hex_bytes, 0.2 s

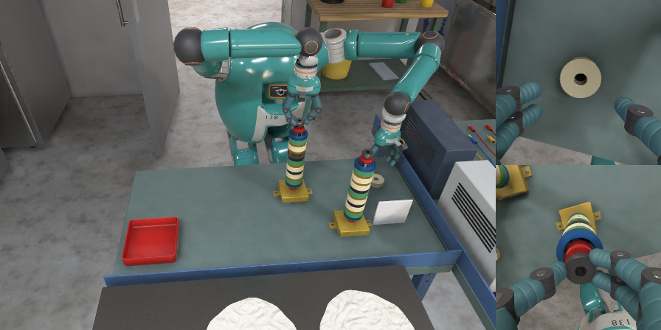R 151 612 946, -1 100 0, -99 -1 13, 19, tips 0 -18 145, 12 18 147, -12 19 147. L 447 829 1005, 0 100 0, -93 0 -36, 68, tips 0 43 145, 12 -42 147, -12 -42 147. Base. Camera 913, 0 64 77, 100 1 0

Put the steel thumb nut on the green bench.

7F68068007F97FF273F62800800800800800800800800800800800800800800800763800800800800800800800800800800800800
